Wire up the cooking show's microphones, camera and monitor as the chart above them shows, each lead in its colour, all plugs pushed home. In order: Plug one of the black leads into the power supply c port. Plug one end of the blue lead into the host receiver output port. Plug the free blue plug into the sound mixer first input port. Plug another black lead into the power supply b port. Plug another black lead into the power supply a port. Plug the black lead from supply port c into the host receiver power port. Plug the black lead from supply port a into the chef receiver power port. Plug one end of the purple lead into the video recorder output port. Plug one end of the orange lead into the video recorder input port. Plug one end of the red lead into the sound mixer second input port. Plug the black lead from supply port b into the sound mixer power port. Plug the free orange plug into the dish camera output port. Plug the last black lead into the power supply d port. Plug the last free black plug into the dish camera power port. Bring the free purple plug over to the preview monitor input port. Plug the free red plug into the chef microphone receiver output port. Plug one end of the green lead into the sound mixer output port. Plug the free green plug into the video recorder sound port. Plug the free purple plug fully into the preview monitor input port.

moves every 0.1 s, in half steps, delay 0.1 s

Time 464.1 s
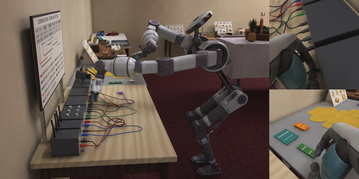C517 R494638844456587476452500588005t524540633i526577635m509554593e547563940 L428668707470595513482481597000t524456633i528432636m509444578e552605705

hold
Lt503486493i503514491
Lt501495498i501505498
Lt500501500i501500500
Li500499500
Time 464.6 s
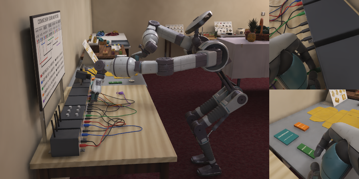C517 R494638844456587476452500588005t524540633i526577635m509554593e547563940 L428668708471595513482481597000t524457633i527432636m509444578e552605705

Lt500501500i500499500
Lt500501500i500499500
Lt500504500i500497500
Lt500505500i499492499m500501504
Li498491499m500501507
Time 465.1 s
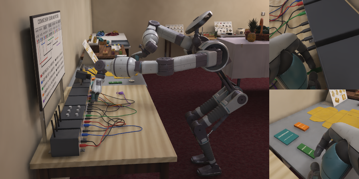C517 R494638844456587476452500588005t524540633i526577635m509554593e547563940 L429668708471595513482481597003t524460633i528429636m509444578e552605704

Lt500501500i499495499m500500507
Lt500499500i500499500m500500508
Lt500498500i500501500m500500507
Li500501500m500500506
hold
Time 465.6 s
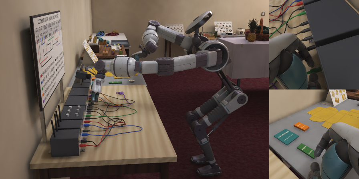C517 R494638844456587476452500588005t524540633i526577635m509554593e547563940 L429668708471595513482481597006t524461633i526422635m509446590e552605704

hold
Rt500504500i500496500 L506482495t500505500i500496500m500500501
Rt501505500i501495500 L515462494t500507500i499494500
Ri501495500 L530442493
Rt500503500i501495500 L542436497500504500500e533466456
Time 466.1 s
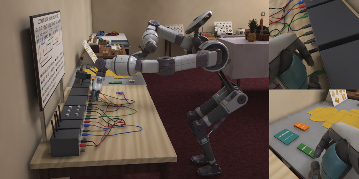C517 R494638844456587476452500588000t524543633i527573636m509554593e547563940 L431663707471595513482481597013t524466633i526418635m509445593e554603703

Rt500503500i501495500 L542436504500516500500i500499500e541464451
Rt500503500i501495500 L537444513497528500500e539470455
Rt500504500i500495500 L524458522497534500500e539480462
Rt500504500 L516472525498538501500
Rt500504500 L510476527500538500500
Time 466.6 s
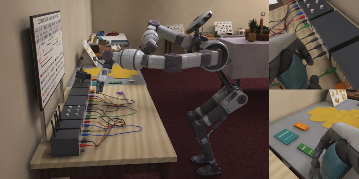C517 R494638844456587476452500588000t524548634i528566636m509554593e547563940 L440649710473595517502483599016t524467633i526417635m509445593e563596691

Rt501505497i501495497m500500499 L510480527500540500500
Rt500502498i500497498m500499496 L510480527498540501500
L512484526498538501500
Ri500498499m500500496 L510490527500538503500e524494478
Rm500500497 L510494527500538503500
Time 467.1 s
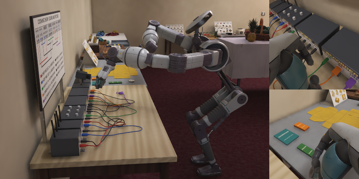C517 R494638844456587476452500588000t524549633i528565635m509553589e547562940 L443644718479595523535485592016t524467633i526417635m509445593e570595685

Rm500501497 L510498527500540503500
L510498527500540503500
L510500527500538503500
L510500527500538503500
Rm500500499 L510502527501538502500e521502485
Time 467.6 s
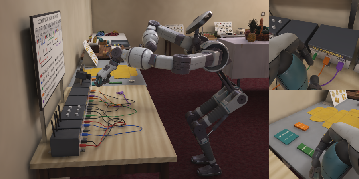C517 R494638844456587476452500588000t524549633i528565635m509554586e547563940 L445643725486595527565488575016t524467633i526417635m509445593e575596680

Rt500501499 L510502527502540503500
L510498527501540504500
L512502526500538503500
L510500527501538502500
L508502529502538503500
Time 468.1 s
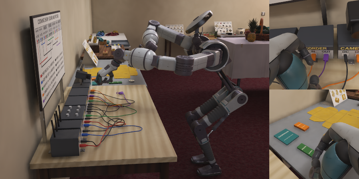C517 R494638844456587476452500588000t524548633i528565635m509554585e546562940 L449643732494595530587490548016t524467633i526417635m509445593e579597677

L508500529502538503500e510506493
L510498527502538503500e506504495
Ri500499499 L510498527501538502500e503506498
L510498527502540503500e500510500
L510502527502540503500
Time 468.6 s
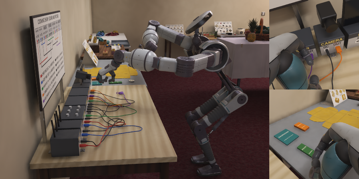C517 R494638844456587476452500588000t524548633i528565635m509554585e547562940 L452643740503595531599492515016t524467633i526417635m509445593e580599676

R499500496 L508500529502538503500
R498510480498500501500 L510502530503538500500
R494516458498500504500 L510500530503538500500
R489526431496500505500 L508502529503538500500
R487534411497500507500 L510504527504538502500
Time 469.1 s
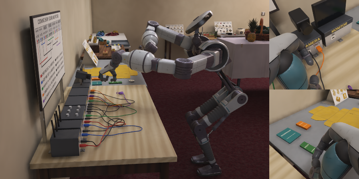C517 R493640838455586475452500588000t524548633i528565635m509554585e544563936 L455643748512595530598494480016t524467633i526417635m509445593e578603678

R487540401497500507500e449518399 L510502527504538502500e483510515
R488540398496498508500e454520395 L510506527503538500500
R486538396494498509500e458526395 L510508530501540502500
R488540398494500509500e462530397 L510518530503540500500
R487538401494500509500 L508524531503538500500
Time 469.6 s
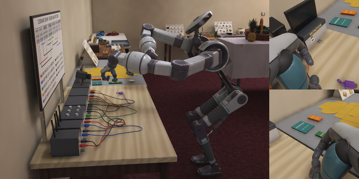C517 R489650812450582472451500587000t524548633i528565635m509554585e531569911 L458645755520595526585497447016t524467633i526417635m509445593e573606682

R487536408496498508500 L510532530503538500500
R488532412496498508500 L510532530503538500500
R489532414496498508500 L512534531503538500500
R492532417496500508500 L511532529503536500500e469516532
R492526427496500508500 L508530524503530500500
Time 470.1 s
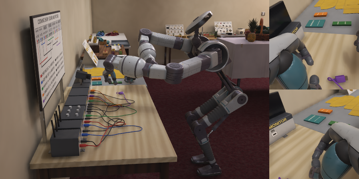C517 R486659788445577469451500587000t524548633i528565635m509554585e525577886 L461653762526594520562499422016t524467633i526417635m509445593e565613689

R495520442495500506500 L506522518502522499500
R496514461 L505516514502516499500
R498508480
R500502493498498501500
hold
